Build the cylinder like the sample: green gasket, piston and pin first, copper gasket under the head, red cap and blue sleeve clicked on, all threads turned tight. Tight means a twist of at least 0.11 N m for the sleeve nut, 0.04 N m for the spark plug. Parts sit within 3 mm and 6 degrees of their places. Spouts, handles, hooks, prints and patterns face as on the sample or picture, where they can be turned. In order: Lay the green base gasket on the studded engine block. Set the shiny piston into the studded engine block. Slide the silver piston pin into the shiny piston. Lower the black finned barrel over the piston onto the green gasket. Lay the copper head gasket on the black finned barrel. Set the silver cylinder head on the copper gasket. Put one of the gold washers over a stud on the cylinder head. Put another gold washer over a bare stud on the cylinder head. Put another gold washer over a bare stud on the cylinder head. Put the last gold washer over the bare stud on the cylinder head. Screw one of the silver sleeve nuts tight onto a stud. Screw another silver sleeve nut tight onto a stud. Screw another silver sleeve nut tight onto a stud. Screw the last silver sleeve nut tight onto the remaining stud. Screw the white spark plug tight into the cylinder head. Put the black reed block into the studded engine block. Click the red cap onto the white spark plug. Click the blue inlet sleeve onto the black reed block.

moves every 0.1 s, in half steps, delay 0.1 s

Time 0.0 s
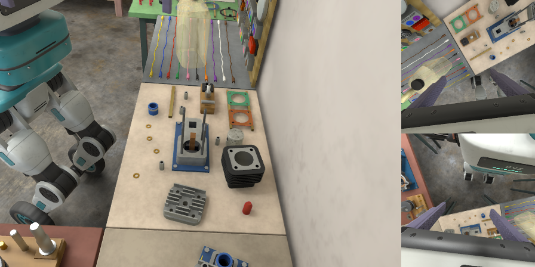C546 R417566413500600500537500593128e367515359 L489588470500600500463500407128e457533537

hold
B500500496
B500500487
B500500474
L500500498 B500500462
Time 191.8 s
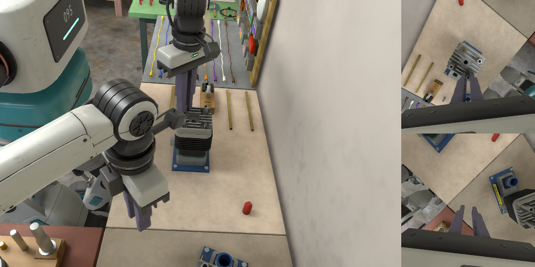C546 R480629320500600500561500421022e424567271 L498623396500600500421500439010e487558470

L502498500500538498500
L502498500500514498500
L502498500500504498500
hold
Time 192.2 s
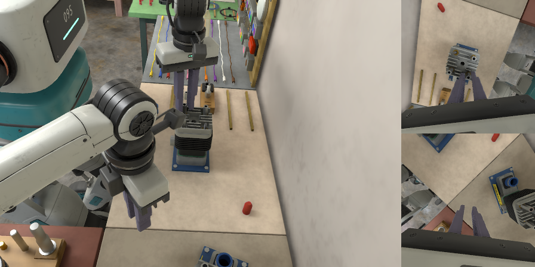C546 R480629320500600500561500421022e424567271 L498623396500600500408500460022e487560470

hold
hold
hold
L498500500500456500500e498490499
L498500500500414500500
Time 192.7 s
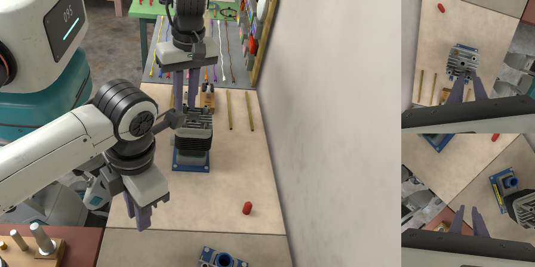C546 R480629320500600500561500421022e424567271 L498623396500600500408500460022e487560470

L500500500500402502500
L500502500500400502500e495482497
L500500500500400500500
L498498500500400500500
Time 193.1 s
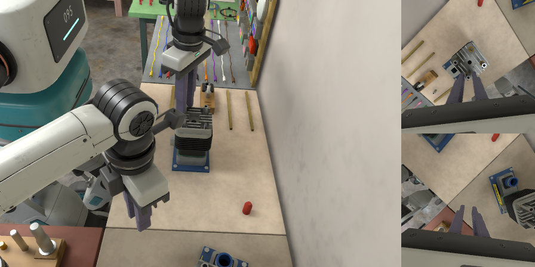C546 R480629320500600500561500421022e424568271 L498623396500600500457500410022e486556469

L500500500498400500500
L500502500498400500500
L500500500500402500500e493478498
L500498500500402500500
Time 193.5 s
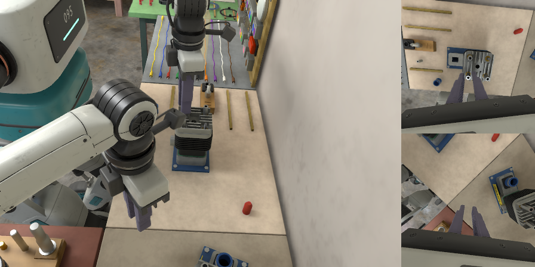C546 R480629320500600500561500421022e424568271 L498623396500600500532500405022e485553470

L500500500500400500500
L500500500500400500500
L500500500500400500500
L500500500500400500500
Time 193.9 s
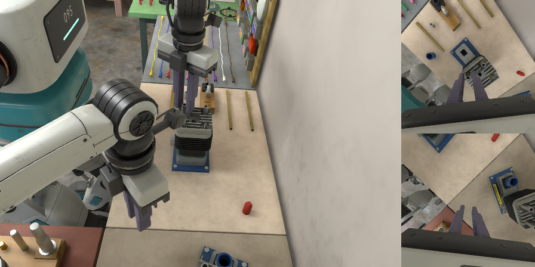C546 R480629320500600500561500421022e424568271 L498623396500600500589500454022e483549469

L500500500500400500500e489474497
L500500500500402498500
L500500498500402498500
L500500500498400500500
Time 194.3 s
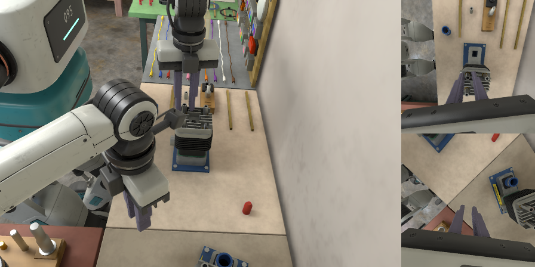C546 R480629320500600500561500421022e424568271 L498623396500600500596500528022e481544468

L500500500498400500500
L500500500500400500500e485472489
L500498500500400500500
L500498500500402500500
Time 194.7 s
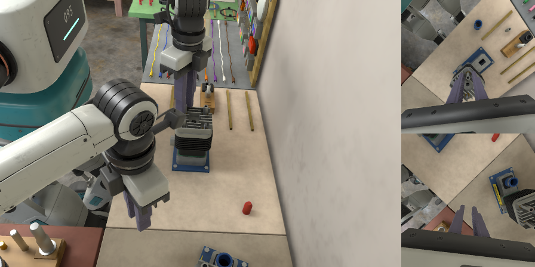C546 R480629320500600500561500421022e424568271 L498623396500600500549500587022e479538466

L498500500500402500500
L500500500500400500500
L500500500500400500500e479470482
L500500500500404500500
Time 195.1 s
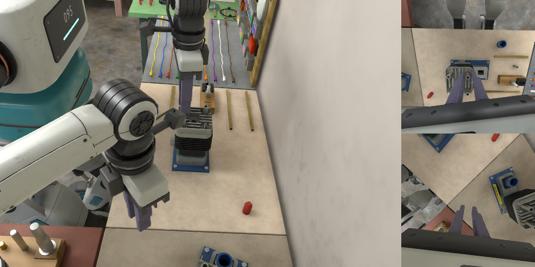C546 R480629320500600500561500421022e424568271 L498623396500600500474500597022e475533464

L500500500500420500500
L500500500500440500478
L500500500500466500500
L500500500500488500500
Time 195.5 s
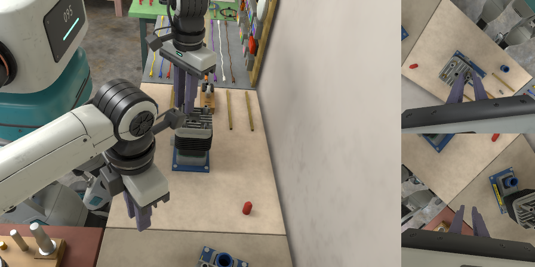C546 R480629320500600500561500421022e424568271 L498623396500600500423500564022e471528460

hold
L500500500500510500500
L500500500500550500500
L500500500500590500500
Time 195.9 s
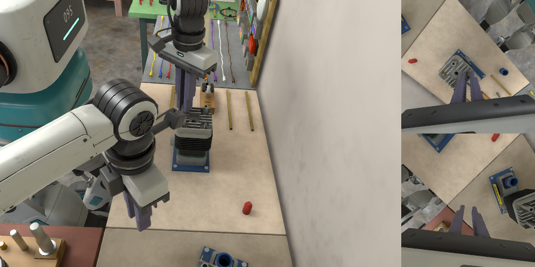C546 R480629320500600500561500421022e424568271 L498623396500600500421500562010e471528460

L500500500500604500500
L500500500500606500500
L500500500500608500500
L500500500500608500500
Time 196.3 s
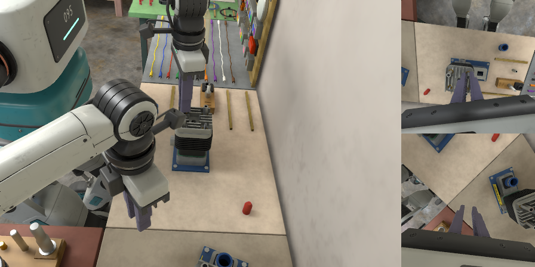C546 R480629320500600500561500421022e424568271 L498623396500600500485500599010e476534464

L500500500500606500500e513524509
L500500500500606500500
L500500500500608500500
L500500500502608500500
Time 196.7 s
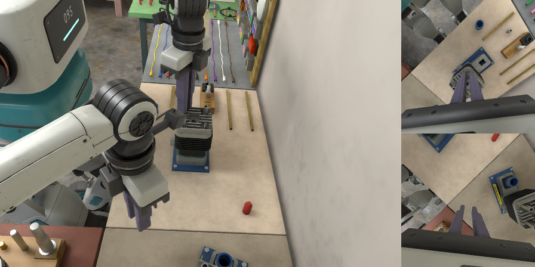C546 R480629320500600500561500421022e424568271 L498623395500600500562500578010e479540467

L500500500502606500500
L500500500500606500500e510520506
L500500502500608500500
L500500502502608500500
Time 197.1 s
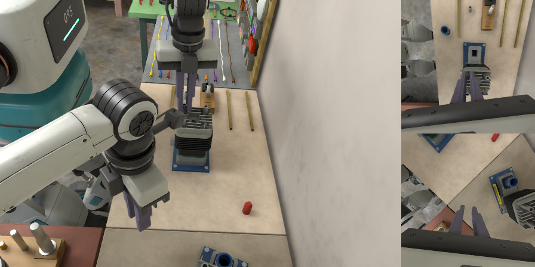C546 R480629320500600500561500421022e424568271 L498623395500600500600500507010e482546468

L500500502502606500500
L500500502502606500500
L500500502502608500500
L502500501502608500500e504514501
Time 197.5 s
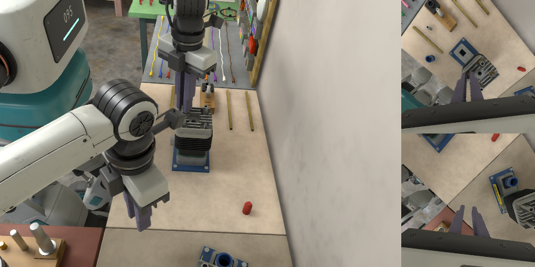C546 R480629320500600500561500421022e424568271 L498623395500600500573500431010e484551469

L502500500502608500500
L502500500502608500500
L502500500500606500500
L502500500500606500500
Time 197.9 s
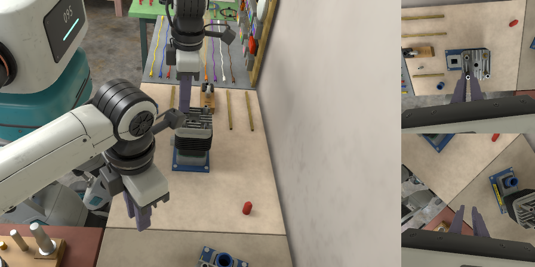C546 R480629320500600500561500421022e424568271 L498623396500600500498500400010e486555470

L502500500500608500500e502510501
L502500500500604500500
L502500500500586500500
L502500500500564500512
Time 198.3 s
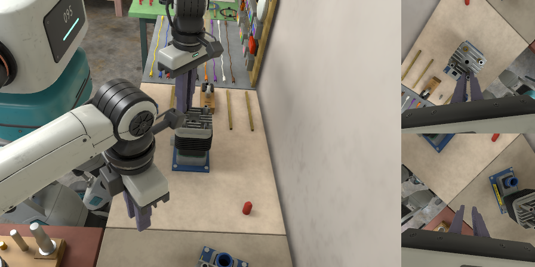C546 R480629320500600500561500421022e424568271 L498623396500600500426500433010e486558470

L502500500500538500500
L502500500500516500500
hold
hold
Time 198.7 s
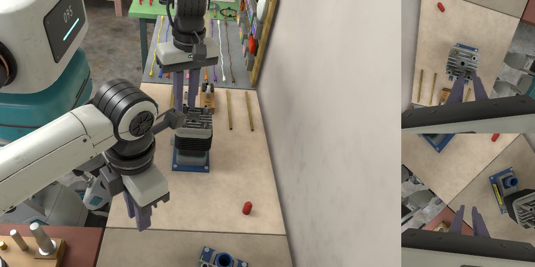C546 R480629320500600500561500421022e424568271 L498623396500600500408500461022e487560470

hold
hold
L500500500500456500500
L500500500500412500500
L498500500500398500500
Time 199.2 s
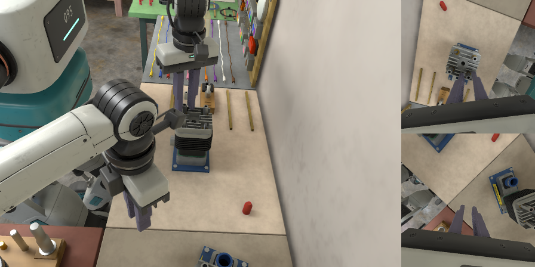C546 R480629320500600500561500421022e424568271 L498623396500600500414500448022e487559470

L498500500500398500500e496480499
L500500500500398500500
L500500498500398500500
L500500500500398500500
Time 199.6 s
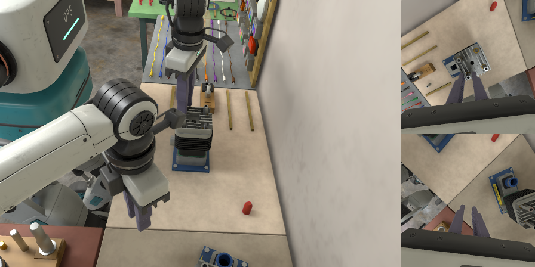C546 R480629320500600500561500421022e424567271 L498623396500600500476500403022e486556470

L500498500498398500500e494480501
L500500500498398500500
L500500500500398500500
L500500500500398500500
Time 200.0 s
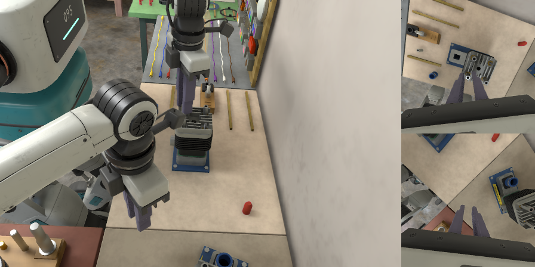C546 R480629320500600500561500421022e424567271 L498623396500600500552500415022e485552470

L500500500500398498500
L500500500500398500500e491476496
L500500500498398500500
L500500500500398500500
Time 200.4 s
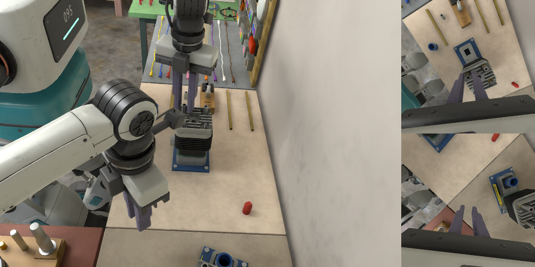C546 R480629320500600500561500421022e424568271 L498623396500600500597500477022e483548469

L500500500500398500500
L500500500500398500500e488474493
L500500500500398500500
L500500500500398500500
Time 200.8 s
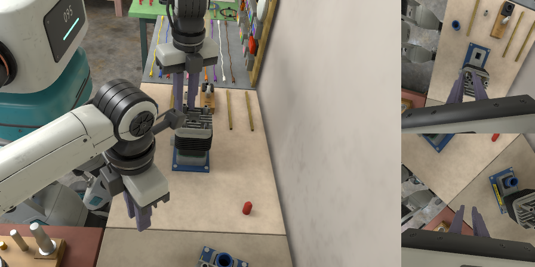C546 R480629320500600500561500421022e424568271 L498623396500600500585500553022e481543467

L500500500500400498500
L500498500500416498500
L498500500500440500478
L500500500500466500500
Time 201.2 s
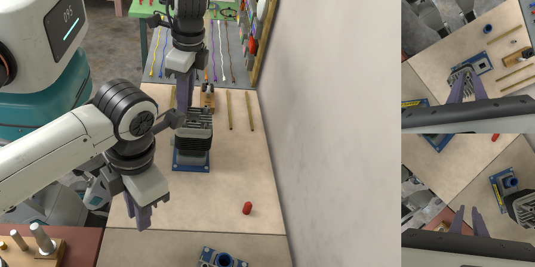C546 R480629320500600500561500421022e424568271 L498623396500600500528500596022e478538466

L500500500500486500500
L500500500500498500500
L500500500500510500500
L500500500500546500500e503506503
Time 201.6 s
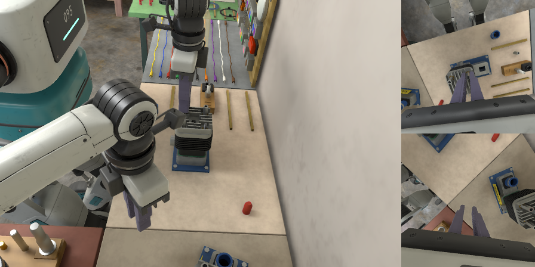C546 R480629320500600500561500421022e424568271 L498623396500600500512500599010e478537465

L500500500500582500500
L500500500500596500500
L500500500500598500500
L500500500500598500500
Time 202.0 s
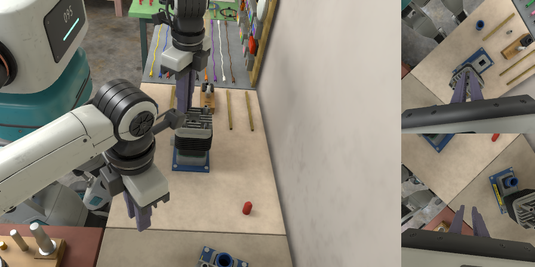C546 R480629320500600500561500421022e424568271 L498623396500600500560500580010e480540467

L500500500500598500500
L500500500500598500500
L500500500502598500500e507516502
L500500500502598500500
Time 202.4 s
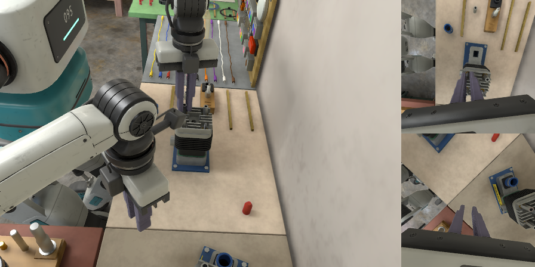C546 R480629320500600500561500421022e424568271 L498623396500600500599500516010e482546469

L500500500502600500500
L500500500500600500500
L500500500500602500500
L500500500500602500500
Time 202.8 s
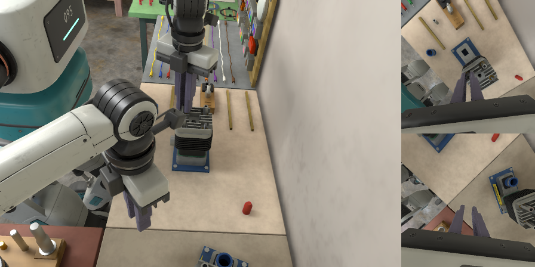C546 R480629320500600500561500421022e424568271 L498623396500600500584500445011e484550469

L500500500500598500500e504512501
L500500500500580500500
L500500500500558500500
L500500500500532500500
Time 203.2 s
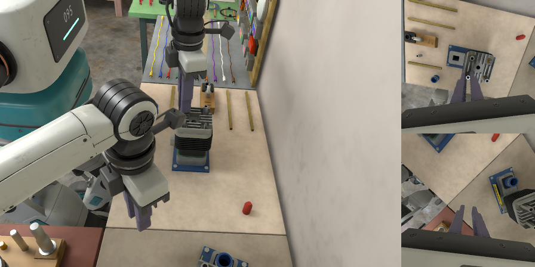C546 R480629320500600500561500421022e424568271 L498623396500600500527500404011e485554470

L500500500
hold
hold
L500500500500534500500
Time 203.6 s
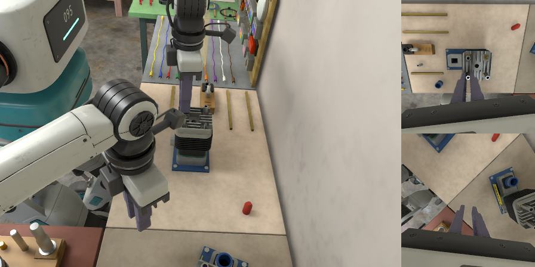C546 R480629320500600500561500421022e424568271 L498623396500600500514500401010e485554470

L500500500500564500500
L500500500500562500500
L500500500500548500500
L500500500500528500500
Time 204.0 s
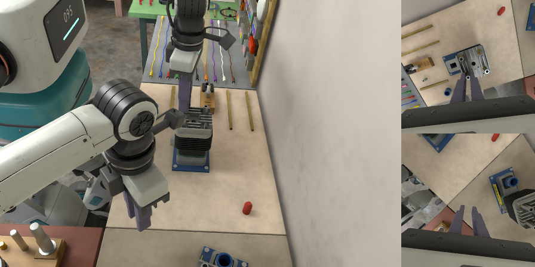C546 R480629320500600500561500421022e424568271 L498623396500600500477500403012e486556470

hold
hold
L500500500500500500510
hold
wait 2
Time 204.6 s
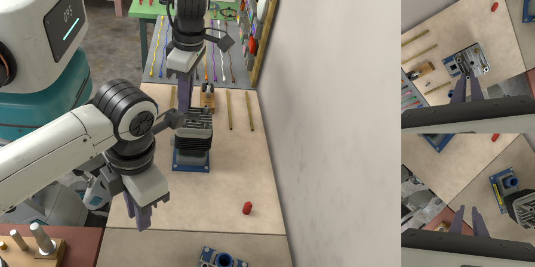C546 R480629320500600500561500421022e424568271 L498623396500600500469500405012e486557470

hold
hold
L500496502
L499480504500496500500
L499464511500488500500
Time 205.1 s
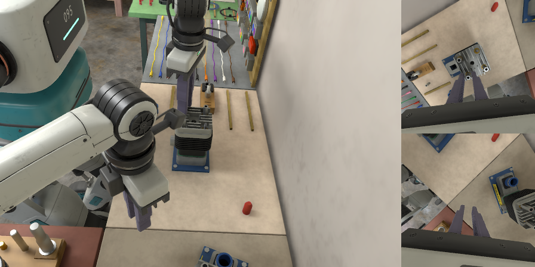C546 R480629320500600500561500421022e424568271 L498623396500600500469500405022e486557470

L501462529500468500500
L502470549500446500508e486472545
L500488560500436500500
L499502562500432500500
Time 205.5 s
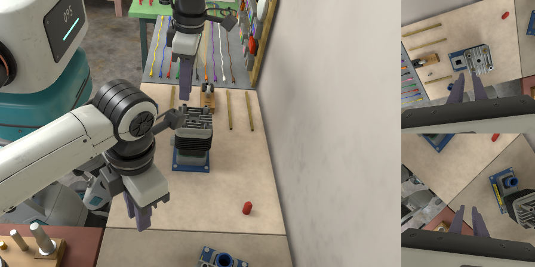C546 R480629320500600500561500421022e424568271 L498615402500600500493500400022e484552476

L501510564500430500500
L501516564500430500500
L499522564500432502500
L499526562500432502500e480500552
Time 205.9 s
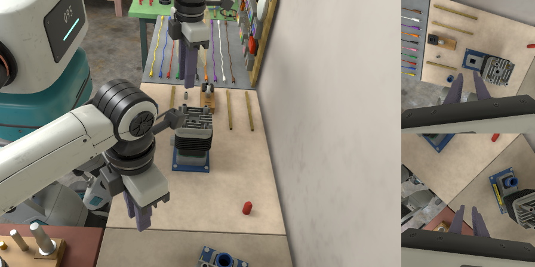C546 R480629320500600500561500421022e424568271 L498617416500600500545499411030e481551490

L501530562500432500500e478500551
L501532562500432500500e478506551
L499538564500430500500e477512549
L501542562500430500500e475514549
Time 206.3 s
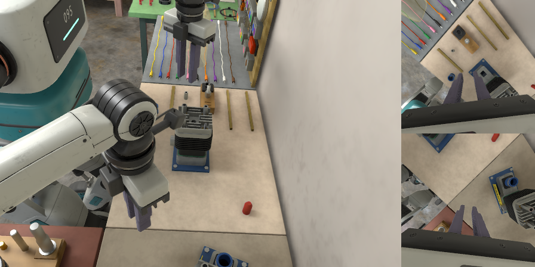C546 R480629320500600500561500421022e424568271 L498624430500600500584500446030e476552502

L501546562500432500500
L501554562500434502500
L500564558500436500500
L500570551502444500500
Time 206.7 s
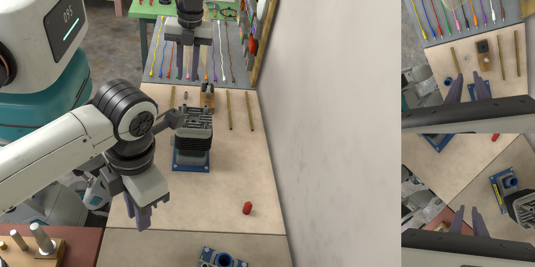C546 R480629320500600500561500421022e424568271 L499635444500600500600500496030e470556513

L500562533500462500500
L500546516500482500500
L499524506500494500500
hold
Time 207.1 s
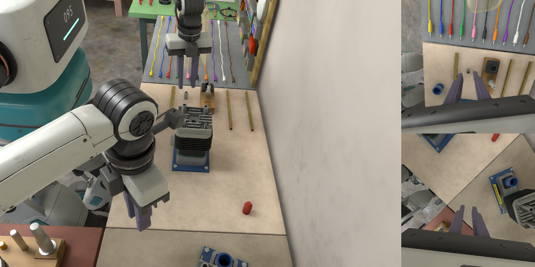C546 R480629320500600500561500421022e424568271 L499648452500600500597500526030e468562518

hold
hold
hold
L500518500500502500500e505502495
L500534500500504500500e507508494
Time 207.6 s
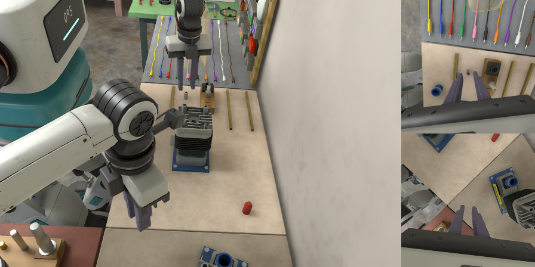C546 R480629320500600500561500421022e424568271 L499649452500600500596500527030e468563518

L500534500
L500528500
L500516500
hold
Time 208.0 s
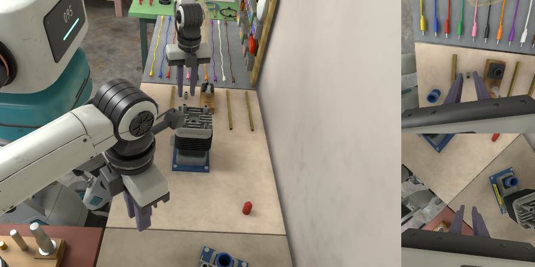C546 R480629320500600500561500421022e424568271 L499656452500600500597500525030e469565517

hold
L500500500500500500470
hold
hold
L500502500
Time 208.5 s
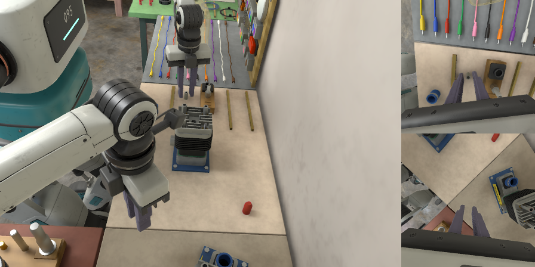C546 R480629320500600500561500421022e424568271 L499657452500600500597500525015e469565517

hold
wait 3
L501480498500498500500
L502456491500492500500
L503434479500478500500
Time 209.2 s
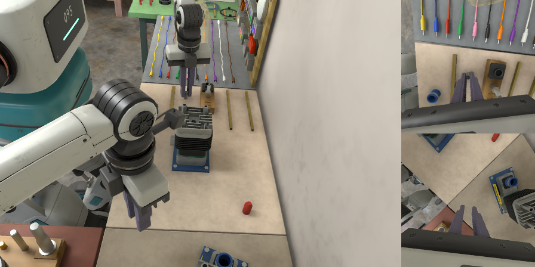C546 R480629320500600500561500421022e424568271 L499655452500600500597500526010e469565517

L505420464502462500500
L510420450500448500500e517452461
L510426442500438500500
L511434437500434500500
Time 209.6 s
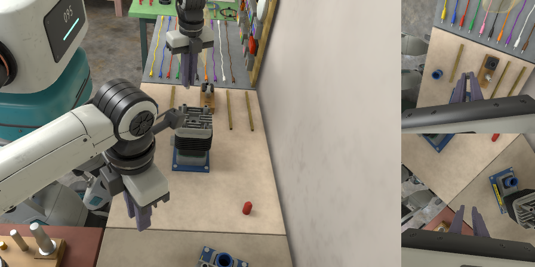C546 R480629320500600500561500421022e424568271 L500639444500600500586500551010e471556512

L513444435500434500500
L513452437498434500500
L511456437498432500500
L511458437500432498500e509462438
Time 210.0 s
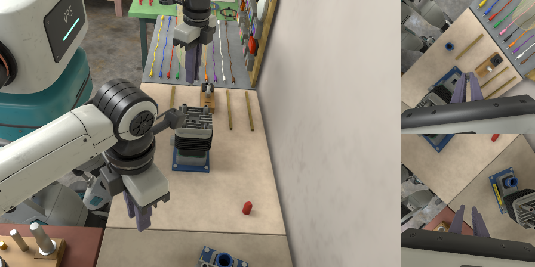C546 R480629320500600500561500421022e424568271 L503625430500600500550500587010e476548500

L511462436500432498500e507462435
L511466436500432500500e507470435
L513470437500432500500e505476435
L513474437498432499500e503478435
